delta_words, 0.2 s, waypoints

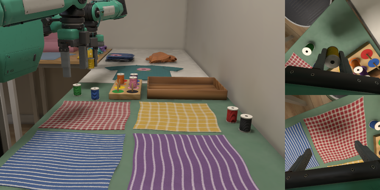R -205 165 804, 0 100 0, 17 0 99, 110. L -218 208 1114, 0 100 0, 81 0 59, 30. Base. Camera 321, 0 29 96, 100 -1 0

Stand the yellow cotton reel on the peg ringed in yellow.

R right 0 L right 60 near 20 tipaway 0 close 6 B500500500
